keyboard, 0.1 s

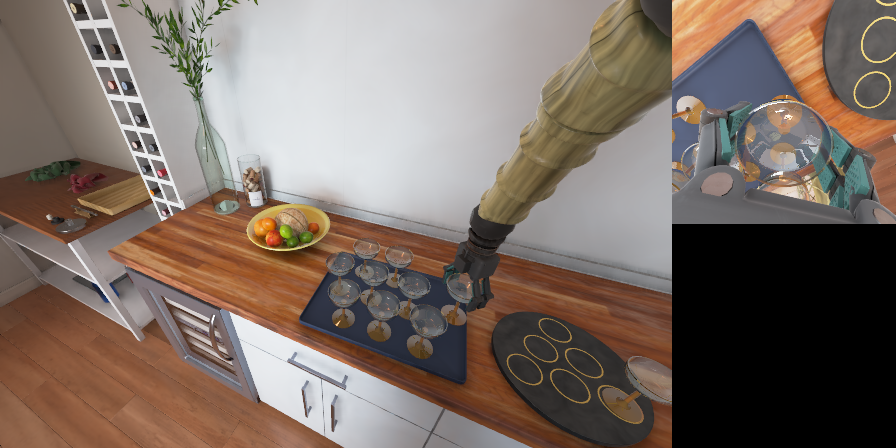R 342 544 482, 0 100 1, 30 1 -95, 87. Base. Camera 695, 0 56 83, 100 0 0

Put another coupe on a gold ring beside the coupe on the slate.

> d19 r6 s7 q3 x9
